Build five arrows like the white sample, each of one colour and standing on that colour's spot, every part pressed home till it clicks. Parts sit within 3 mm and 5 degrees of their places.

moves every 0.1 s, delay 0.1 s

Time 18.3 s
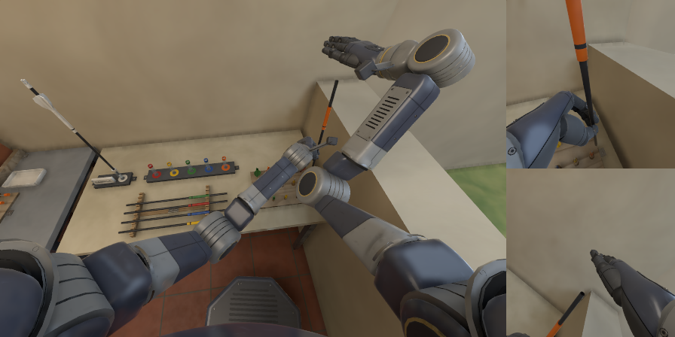C554 R557572381486588545474453584028t555604574i526641600m505653602r482645597l460623585e538599308 L560645374559580511511506401000t515461624i524447625m507444625r490460559l480462554e476618287

hold
R499508498 L499502500499500502500
R499517498e495512491 L499504502499500505500
R498526498e494518486 L500505503498500506500
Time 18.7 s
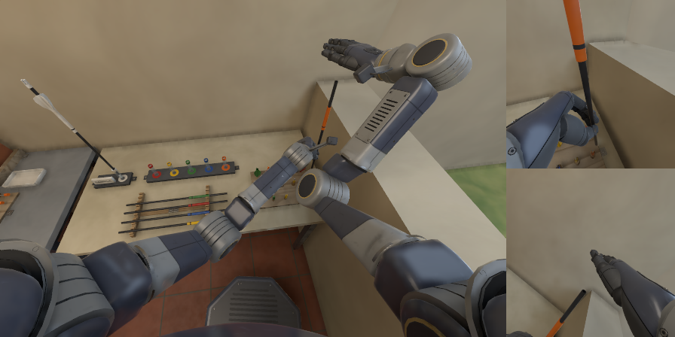C554 R557574381486588545474453584028t555604574i526641600m505653602r482645597l460623585e538600307 L560646375557581511510506401000t515461624i524447625m507444625r490460559l480462554e477618287

R498531498e496521483 L500507502498500506500
R499527498e498519485 L500509501499500504500
R499518498e499513490 L499509500500500502500
R498509498e499506495 L499505499500500501500
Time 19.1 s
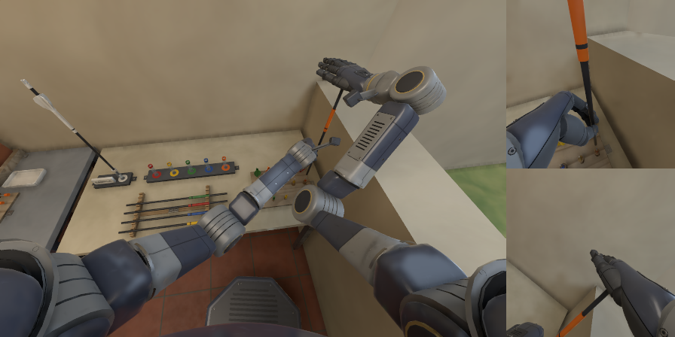C554 R557586380486588545474453584028t555604574i526641600m505653602r482645597l460623585e536608301 L560650376551586509510504401000t515461624i524447625m507444625r490460559l480462554e479614290

hold
hold
hold
hold
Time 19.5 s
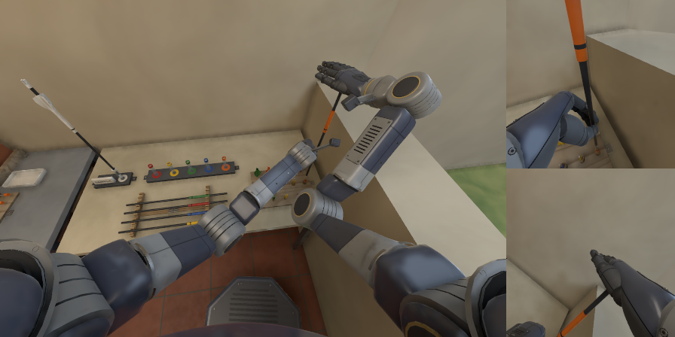C554 R556588380486588545474453584028t555604574i526641600m505653602r482645597l460623585e536610299 L560651376550586509510504401000t515461624i524447625m507444625r490460559l480462554e479614290

hold
R498499499
hold
hold
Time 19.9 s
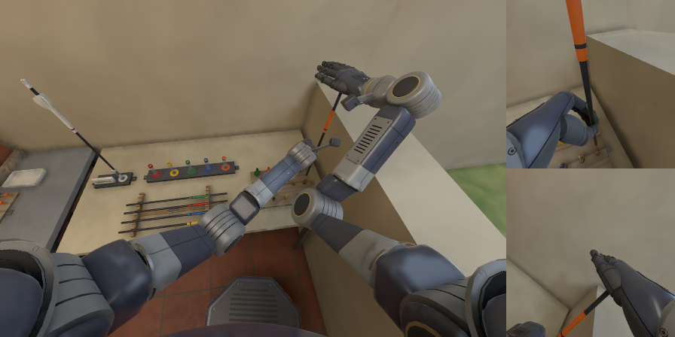C554 R556588380486588545474453584028t555604574i526641600m505653602r482645597l460623585e536610299 L560651376550586509510504401000t515461624i524447625m507444625r490460559l480462554e479614290

hold
R500503499501500500500 L499500497
R500506500 L499501494
R500507500 L500501494
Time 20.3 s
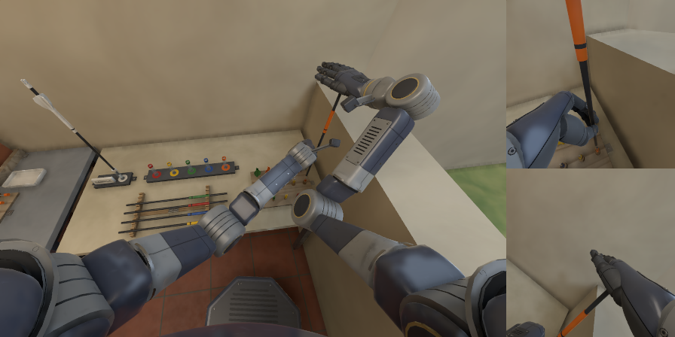C554 R556589380486588545474453584029t555604574i526641600m505653602r482645597l460623585e536610299 L560651375550586509510504401000t515461624i524447625m507444625r490460559l480462554e479614290

R500506499 L500500495
R499504499500500499500 L499500497
L499501498
R499499499 L499502499
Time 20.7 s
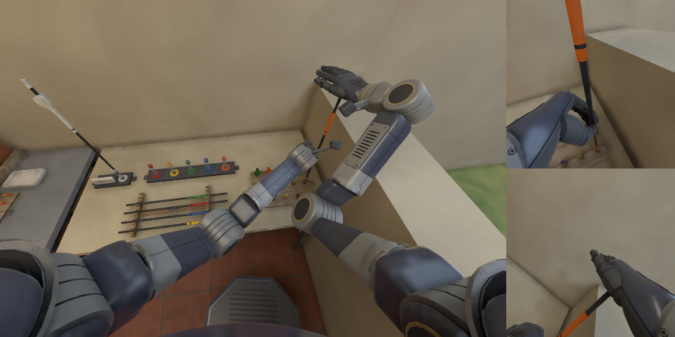C554 R557591381486588545473453584029t555604574i526641600m505653602r482645597l460623585e536612297 L560652374550586509510504401000t515461624i524447625m507444625r490460559l480462554e479615289

L499502499
L499502499
L499503499
hold
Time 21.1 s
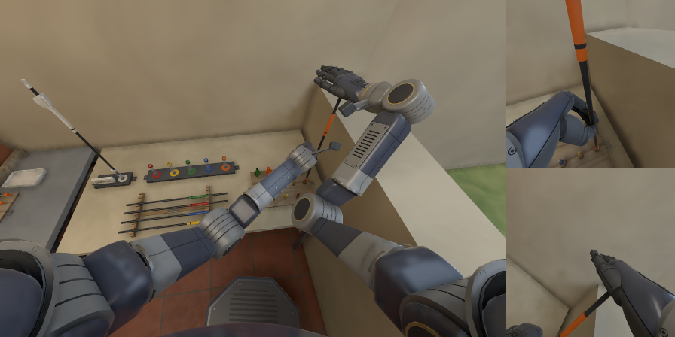C554 R557591381486588545473453584029t555604574i526641600m505653602r482645597l460623585e536612297 L560654374550586509510504401000t515461624i524447625m507444625r490460559l480462554e479615289

Ri500500499
hold
hold
R499507499i501504495 L498501499
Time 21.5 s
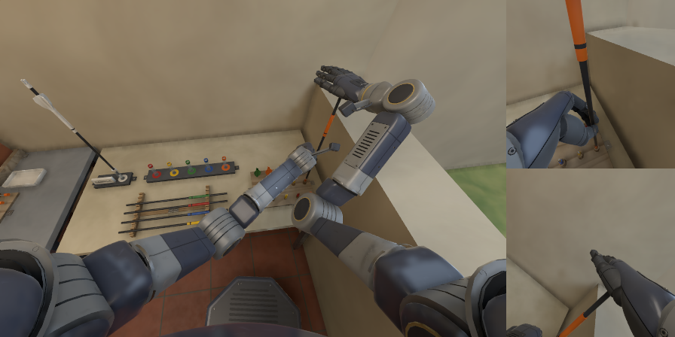C554 R557591381486588545473453584027t555604574i526639602m505653602r482645597l460623585e536612297 L560654374550586509510504401000t515461624i524447625m507444625r490460559l480462554e479615289

R499516499500500501500 L498503499
R499518500 L499504499
R498516501 L499503499
R498515501 L499501499
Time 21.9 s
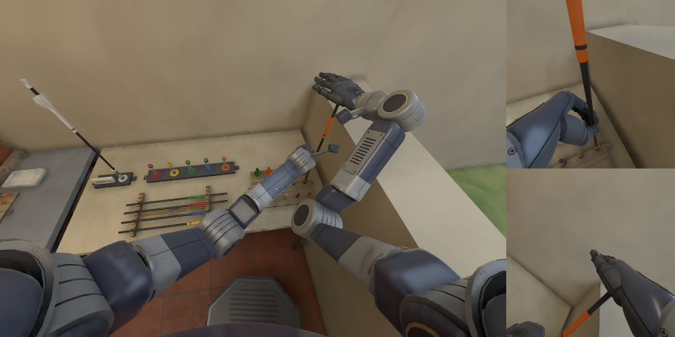C554 R557597381485588546474452584028t555604574i527641601m505653602r482645597l460623585e536616294 L560656374550586509510504401000t515461624i524447625m507444625r490460559l480462554e479616288

R498518502
R498523504
R498525505
R499526504
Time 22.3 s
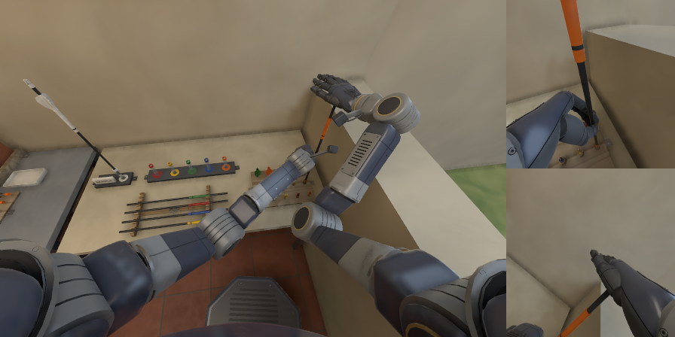C554 R556598383486587547474452583028t555604574i527641601m505653602r482645597l460623585e537616295 L560656375550586509510504401000t515461624i524447625m507444626r490460559l480462554e479616290

R501526503498499501500
hold
R501526503
R500523502
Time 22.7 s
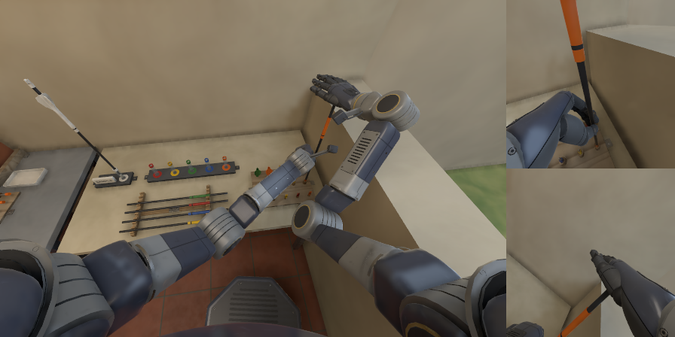C554 R556598384487588545473453584028t555604574i527641601m505653602r482645597l460623585e537616296 L560656375550586509510504401000t515461624i524447625m507444626r490460559l480462554e480615290

R500510501
R501493501e497495505
R501473500e498485514
R500454496e500477521 L500497499
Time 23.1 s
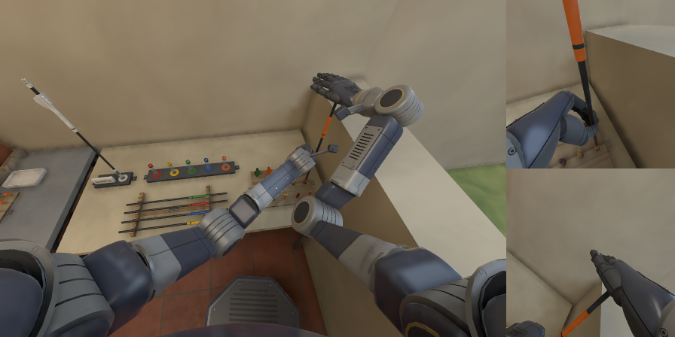C554 R556596383486589543473455585028t555604574i527641601m505653602r482645597l460623585e536614296 L560656374550586509510504401000t515461624i524447625m507444625r490460559l480462554e479615289

R499446493 L498488497
R499447494 L498477497
R500453496 L496469498
R500460498 L493465499500499500500
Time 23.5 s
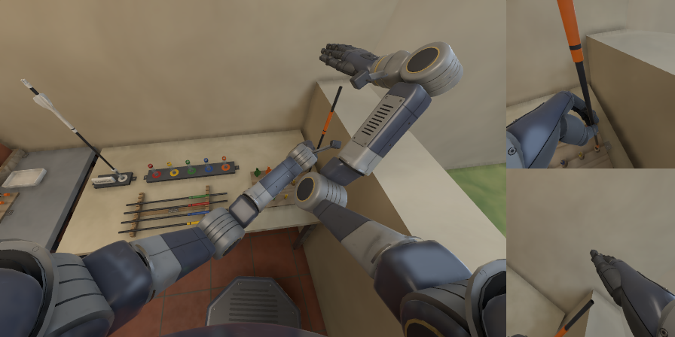C554 R557574381485588545473453584028t555604574i527641601m505653602r482645597l460623585e538602306 L560649374550586509510505401000t515461624i524447625m507444625r490460559l480462554e479616289

R500469498 L483470499500497500500
R499479498 L471478498500495500500
R498489498 L458487497499492500500
R498496498 L449491497499490501500
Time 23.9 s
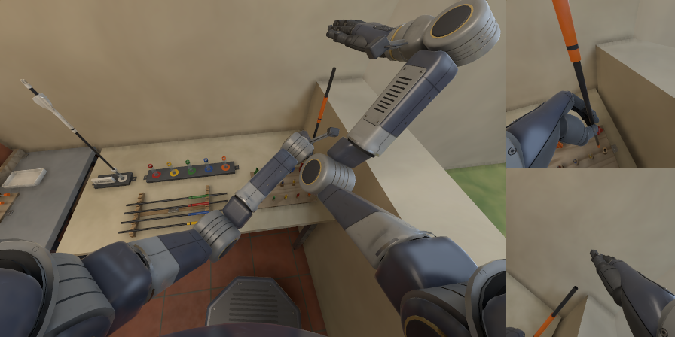C554 R557562381485588545473453584028t555604574i527641600m505653602r482645597l460623585e539592312 L550638373550586512516504401000t515461624i524447625m507444625r490460559l480462554e476618288

L445494497500490501500
L445494497500490501500
L445494498500490501500
L445494498500490501500
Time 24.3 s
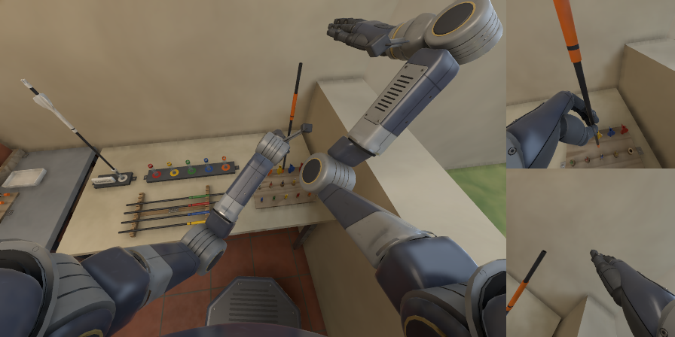C554 R557562381485588545473453584028t555604574i527641600m505653602r482645597l460623585e540592312 L524634373546587520533504406000t515461624i524447625m507444625r490460559l480462554e465626281

L445494497499490501500
L445494497499490501500
L445494497500490500500
L446493497500490500500
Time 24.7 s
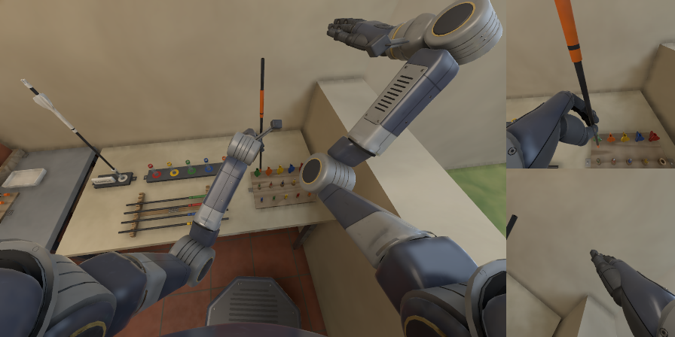C554 R557562381485588545473453584028t555604574i527641600m505653602r482645597l460623585e540592312 L503632372542587525545504411000t515461624i524447625m507444625r490460559l480462554e461629277

L446493498500490501500
L446494500500490501500
L449494507500490501500
L454494516499491501500
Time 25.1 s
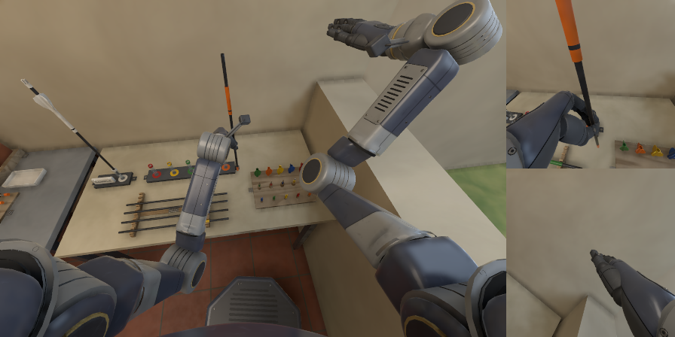C554 R557562381485588545473453584028t555604574i527641600m505653602r482645597l460623585e540592312 L476629374537587532560505420000t515461624i524447625m507444625r490460559l480462554e455631273

L465496528499494501500
L478497538500497500500
L488499540
L494500536
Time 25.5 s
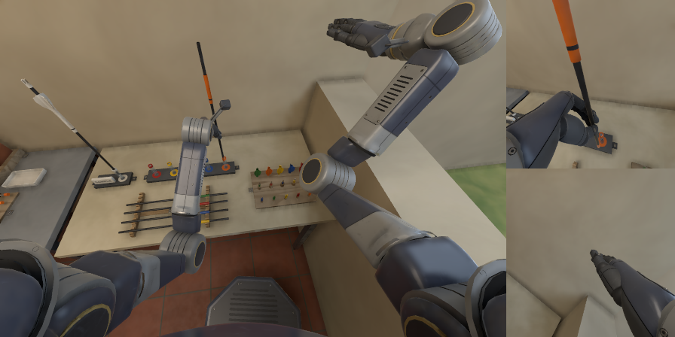C554 R557562381485588545473453584028t555604574i527641600m505653602r482645597l460623585e540592312 L465628389535588533564503423000t515461624i524447625m507444625r490460559l480462554e456626284

L497503524
L499506512
L500505504
hold
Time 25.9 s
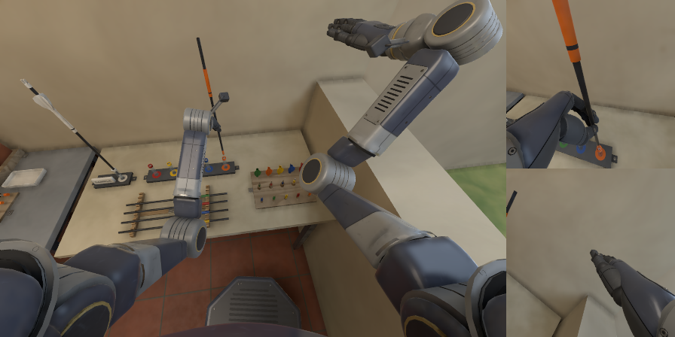C554 R557562381485588545473453584028t555604574i527641600m505653602r482645597l460623585e540592312 L464630396535588533564504423000t515461624i524447625m507444625r490460559l480462554e456624288

L500500499
hold
hold
hold
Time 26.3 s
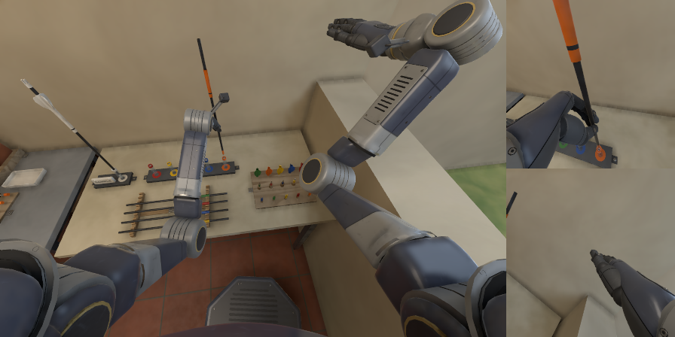C554 R557562381485588545473453584028t555604574i527641600m505653602r482645597l460623585e540592312 L464631396535588534564504424000t515461624i524447625m507444625r490460559l480462554e456624289

L501499498
R501499498
hold
hold
hold
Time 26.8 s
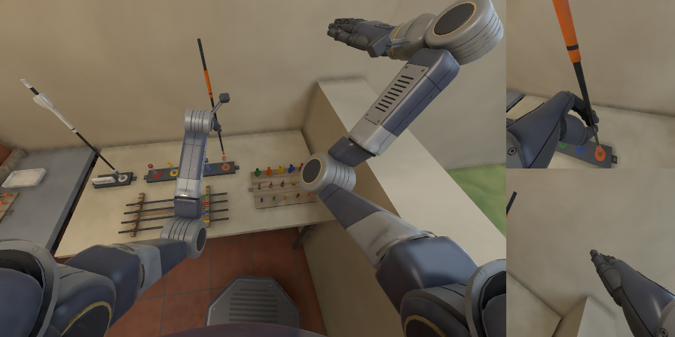C554 R557562381485588545473453584028t555604574i527641600m505653602r482645597l460623585e540592312 L464631396534588534564504423000t515461624i524447625m507444625r490460559l480462554e456624288

hold
L501507499500500501500
L501514499501500502500
L501515498
L500514498
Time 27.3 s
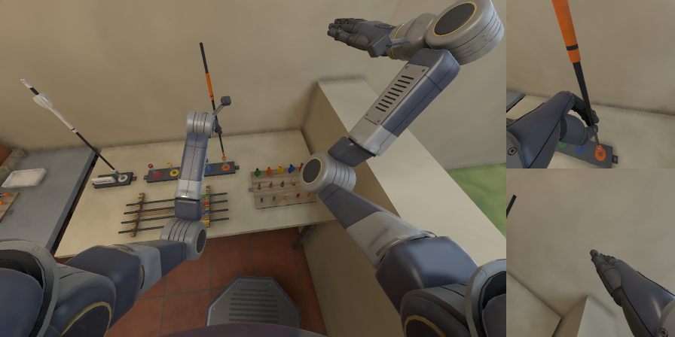C554 R557562381485588545473453584028t555604574i527641600m505653602r482645597l460623585e540592312 L464634396533588534564505423000t515461624i524447625m507444625r490460559l480462554e456625287

L500516499
L500518499
L500521499
L499525499
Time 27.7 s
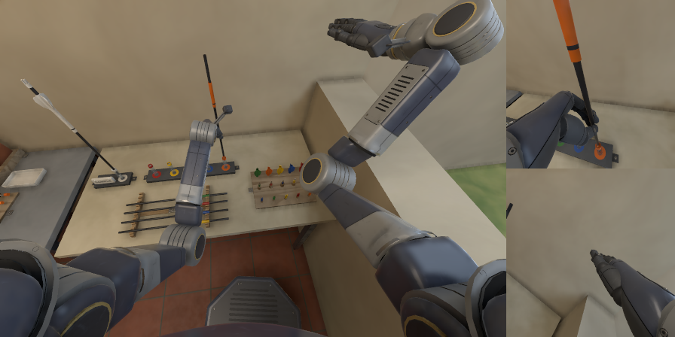C554 R557562381485588545473453584029t555604574i527641600m505653602r482645597l460623585e540592312 L465641396533588534564506423000t515461624i524447625m507444625r490460559l480462554e455626284

L499524499
L500520499
L500515498
L500511498
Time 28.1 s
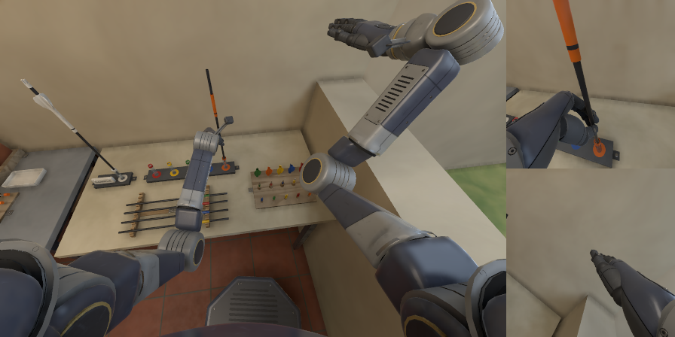C554 R557562381485588545473453584029t555604574i527641600m505653602r482645597l460623585e540592312 L465652396533588534564506423000t515461624i524447625m507444625r490460559l480462554e454628282

Ri500500499 L500505499
hold
hold
R498500499i500504495 Lt500495498i499503499m500503499l500501500
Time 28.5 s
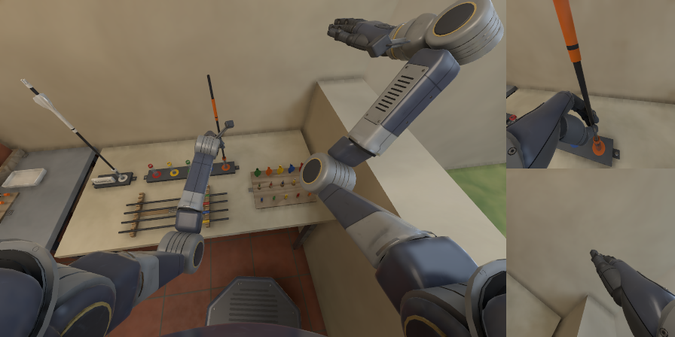C554 R557562381485588545473453584027t555604574i526639602m505653602r482645597l460623585e540592312 L465655396533588534564506424000t515461624i524447625m507444625r490460559l480462554e454628281

R497501499 Lt501500500i500501500m500501500l500500501
R496501498 Lt500501500i500498500m500498500l500499500
R496500498 Lt500502500i500497500m500497500l500499500
R495500498 Lt500503500i500496500m500496500
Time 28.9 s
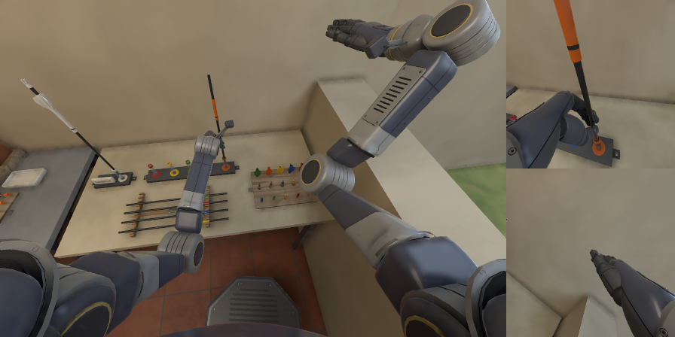C554 R556563380485588545473453584028t555604574i526640601m505653602r482645597l460623585e539593312 L465655396533588534564506424003t515462624i524446625m507443626r490460559l479461554e454628281

R495501498 L499500498t500508500i501490500m500492500r500500502l500500501
R494501498 L493499493i500491500r500501503l500500503
R493501498e493501498 L487499485t500506500r500499504
R493501497 L488499474i499497500r500500504l500499503
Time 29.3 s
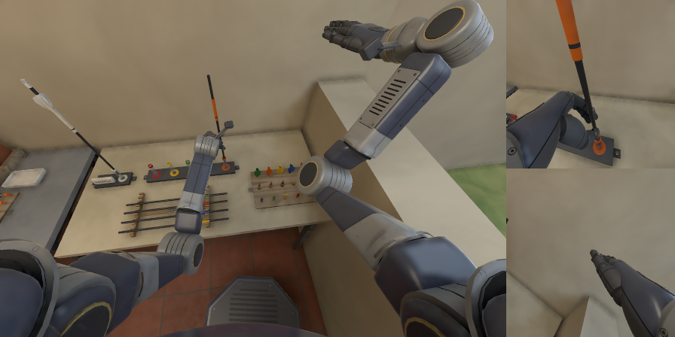C554 R554563380485588545473453584028t555604574i526641601m505653602r482645597l460623585e538593311 L463655395533588534564506424016t515468624i525438625m507436626r490460560l479461555e454629280

R492501497 L493499465r500499503l500500503
R492502497 L496500457499500502500r500500502
R492503497 L497502453497501504500r500500502
R491503498 L491504457496503508500
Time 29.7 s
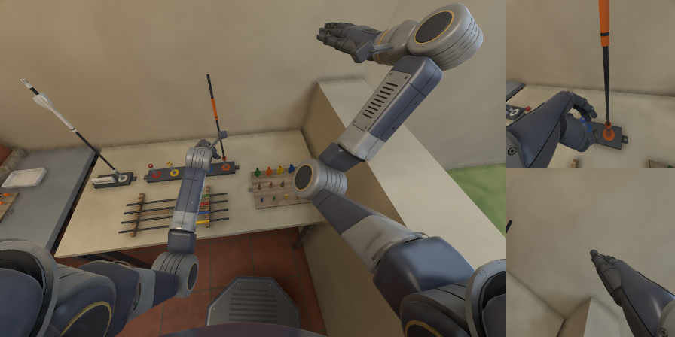C554 R550564380485588545473453584028t555604574i526641601m505653602r482645597l460623585e535595309 L459655378531589533564506424021t515471624i524435625m507434626r491460564l478461559e450634263

R490502498 L483506464494505512500
R489502498 L477508473493506514500
R488503498 L474509479492506515500
R489504497 L472509481492505515500
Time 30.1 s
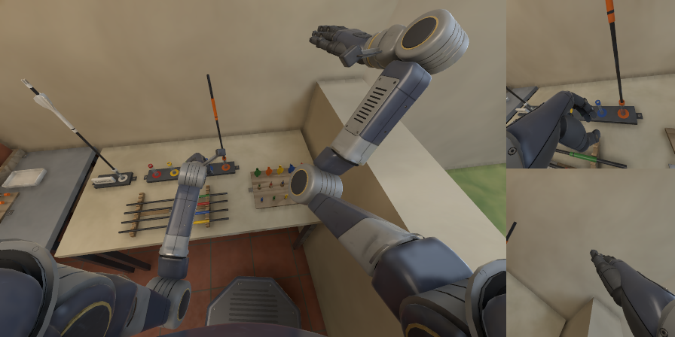C554 R546566379485588545473453584028t555604574i526641601m505653602r482645597l460623585e533597308 L451658364516596524557510418021t515471624i524435625m507434626r491460566l478461560e448636254

R490503497 L473508482493505515500
R489503497 L473508482493505515500
R489503497 L473508482492506515500
R490503497 L473509481492506515500
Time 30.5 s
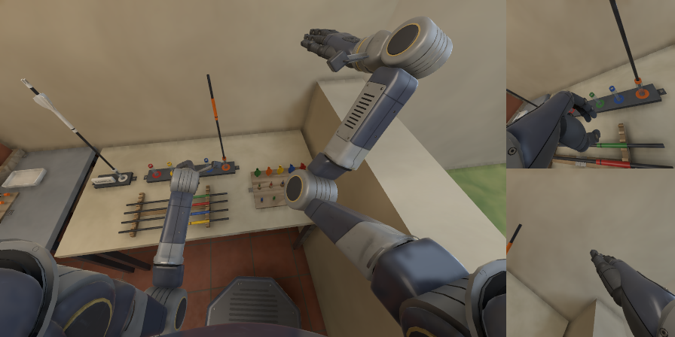C554 R541567379485588545473453584028t555604574i526641601m505653602r482645597l460623585e531599306 L440662357498599514549513414021t515471624i524435625m507434626r491460566l478461560e447636251

R490502497 L474509482493505515500
R491502498 L474509482493505516500
R492502498 L474509482493506516500
R492502497 L473509481492506515500
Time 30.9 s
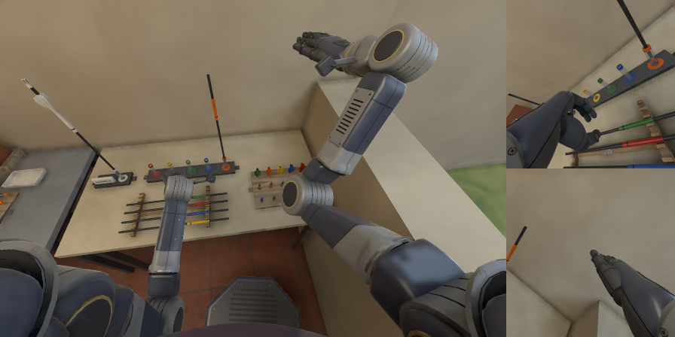C554 R537569378485588545473453584028t555604574i526641601m505653602r482645597l460623585e529601304 L425666348473596502536512408021t515471624i524435625m507434626r491460566l478461560e447636244

R492502497 L473510481492505515500
R493502498 L473510481493505515500
R494501498 L474510481493505515500
R495501498 L474509481493506515500
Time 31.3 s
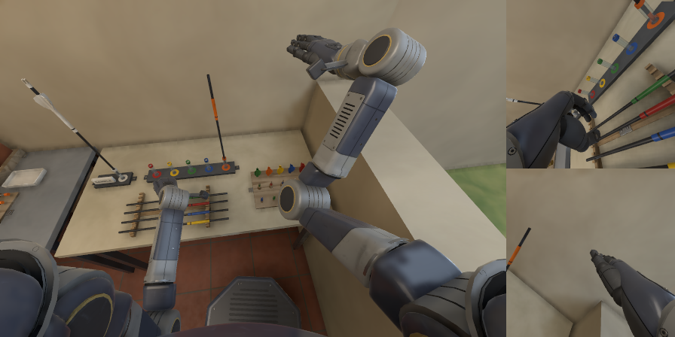C554 R533570378485588545473453584028t555604574i526641601m505653602r482645597l460623585e527602303 L414670340454589495527509404021t515471624i524435625m507434626r491460566l478461560e447635240

R495501498 L474509482493506515500
R495501498 L475510482493505514500
R496501498 L477512484494504513500
R497501498 L483519488496503510500
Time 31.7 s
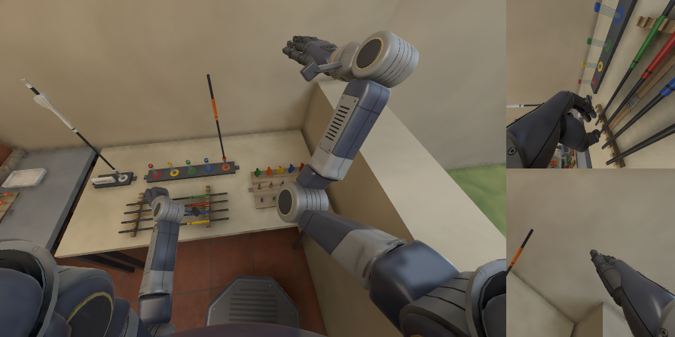C554 R531570377485588545473453584028t555604574i526641600m505653602r482645597l460623585e526603302 L400674332433574491517503401021t515471624i524435625m507434626r491460566l478461560e447634233

R498501499 L489525491497502507500
R498500499 L494523495
R498500499 L498518498500501501500
L501510499
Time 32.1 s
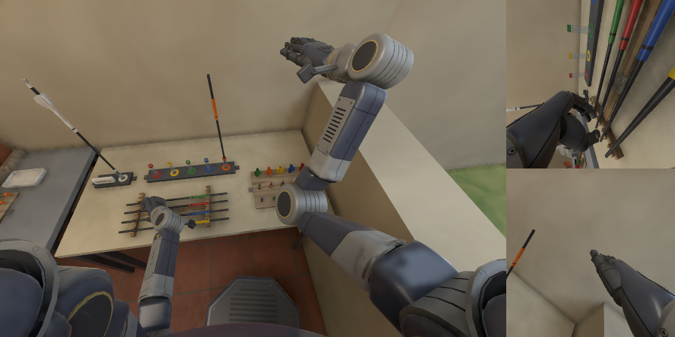C554 R529571377485588545473453584028t555604574i526641600m505653602r482645597l460623585e526604301 L395684329427567490514500401021t515471624i524435625m507434626r491460566l478461560e447634232

hold
L501499499
hold
hold
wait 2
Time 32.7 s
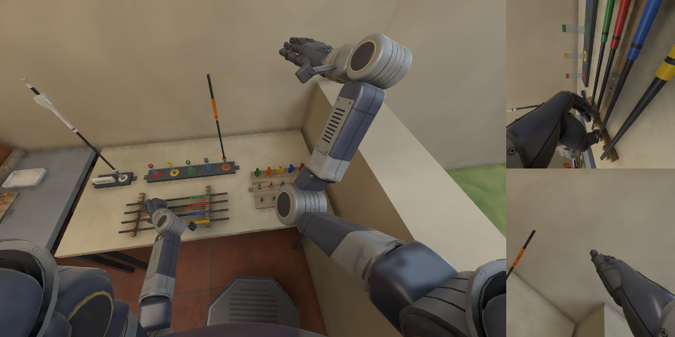C554 R529571377485588545473453584028t555604574i526641600m505653602r482645597l460623585e526604301 L396686329427567490513500401021t515471624i524435625m507434626r491460566l478461560e447634232

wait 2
L500507499
L501514499
R501500499 L501516500
L501513500500501500500
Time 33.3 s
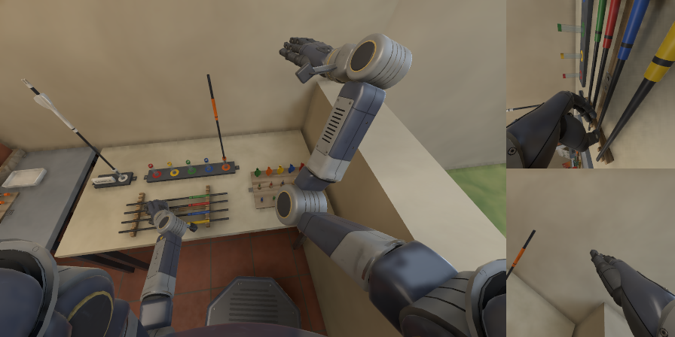C554 R529571377485588545473453584028t555604574i526641600m505653602r482645597l460623585e526604301 L396690329427567490514500401021t515471624i524435625m507434626r491460566l478461560e447634233

L500508499
R501499498
L501499499
hold
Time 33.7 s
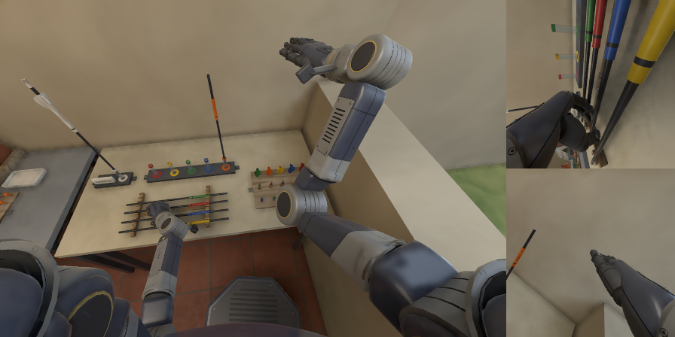C554 R529571377485588545473453584028t555604574i526641600m505653602r482645597l460623585e526604301 L396693329426567491513500401021t515471624i524435625m507434626r491460566l478461560e447634233

Lt500497500i500504500m500505499
Li500505500m500506499
Lm500506500
Lt500497500i500505500m500504500
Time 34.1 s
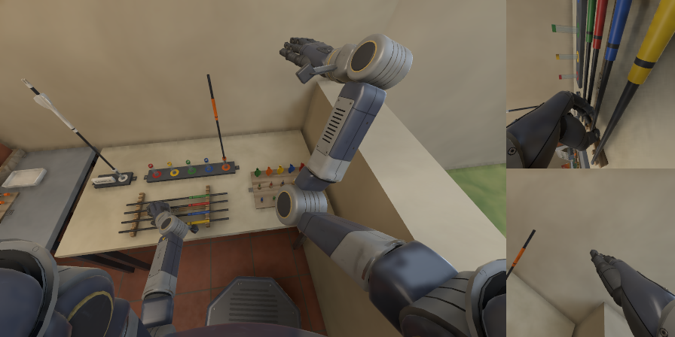C554 R529571377485588545473453584028t555604574i526641600m505653602r482645597l460623585e526604301 L396693329426567491513500401015t515469624i524438625m507439625r491460566l478461560e447634233

Li500505500m500504500
Lt500497500i500505500m500505500
Lt499497500i500505500m500505500
Lt499497500i500505500m500505500
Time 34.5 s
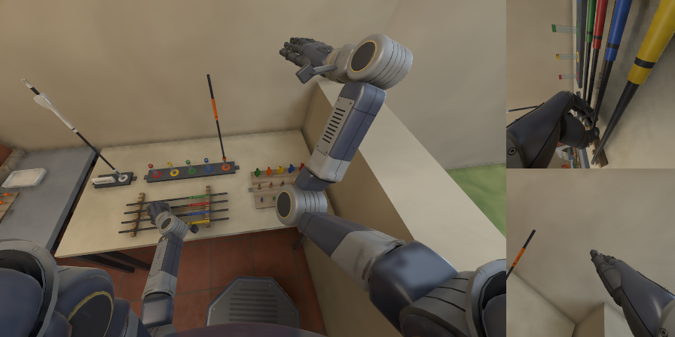C554 R529571377485588545473453584028t555604574i526641600m505653602r482645597l460623585e526604301 L396693329426567491513500401006t516466624i524444625m507444625r491460566l478461560e447634233

Lt500497501i500505500m499501500
Lt500499499i499501499m499502499
Lt501493498i499503498m499504498r499500499l501499499
Lt501490496i498504497m500506497r500500497l501500497
